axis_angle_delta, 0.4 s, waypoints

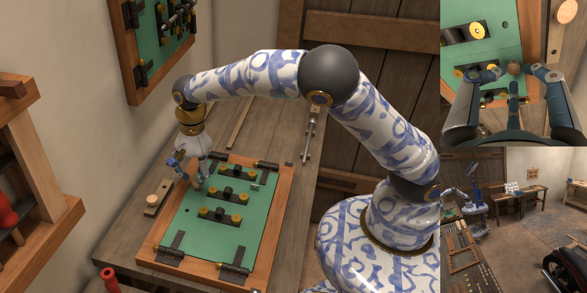R 555 -2 883, -1 0 -100, 76 -65 -1, 31, tips 0 -22 147, 22 13 148, -20 12 147. Base. Camera 273 645 1557, 24 -73 -64, -95 -30 -1

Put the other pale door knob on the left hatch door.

position: 0.7 0.5 0.8; gripper: 3.3; thumb: 0.0 -0.4 0.0; index: 0.1 0.0 0.0; middle: -0.3 0.2 0.0
base: 0.0 0.0 0.0
